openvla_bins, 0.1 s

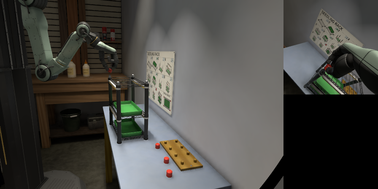R -200 -166 1123, 8 94 32, 86 -23 46, 11, tips 20 42 148, 31 73 150, 8 73 150, -13 49 76. Base. Camera 476, 2 -97 -23

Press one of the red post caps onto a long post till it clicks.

128 130 129 129 128 128 0 128 128 128 128 128 128 128 128 128 128 128 128 128 128 128
